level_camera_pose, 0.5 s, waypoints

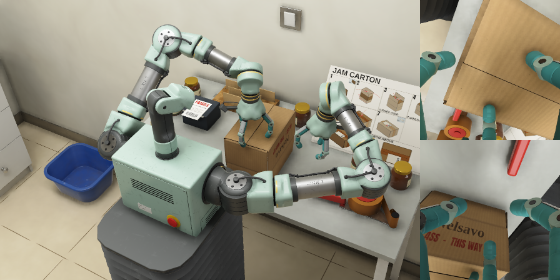R 258 1187 1302, -16 98 12, -66 -2 -75, 63, tips 0 -39 146, 30 17 145, -39 23 146. L 56 1172 1369, -1 100 -2, -46 1 89, 91, tips 0 54 146, 46 -26 146, -46 -28 146. Base. Camera 1380, -5 65 75, 100 7 0
R564797576484598512434498425063t500500500i500500500m500500500 L514793592499600498454501589091t500500500i500500500m500500500 B500500500

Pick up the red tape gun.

R575817558505600498457500409072t500495501i507504501m502499500 L514794592498600497453501588088t500495501m499504501
